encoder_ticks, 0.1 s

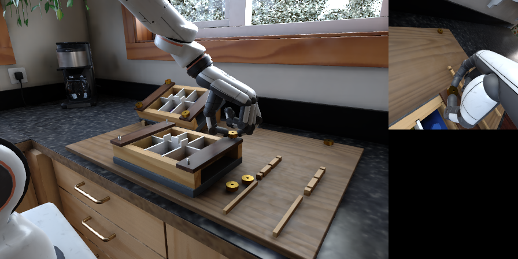R joints -11 5 119 -61 55 78, 584 -3 88, 0 1 -100, 63 -78 0, 7, tips 23 45 154, 28 86 156, 9 62 101, -14 57 90, -30 56 81. Torso joints 520. Base. Camera 76 -392 334, 65 68 -33, 72 -70 -3
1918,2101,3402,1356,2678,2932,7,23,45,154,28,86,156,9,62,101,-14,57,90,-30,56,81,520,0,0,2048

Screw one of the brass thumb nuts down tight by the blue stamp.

1884,2192,3288,1332,2923,3058,0,27,67,144,29,66,144,9,62,96,-14,57,86,-29,57,78,520,0,0,2048
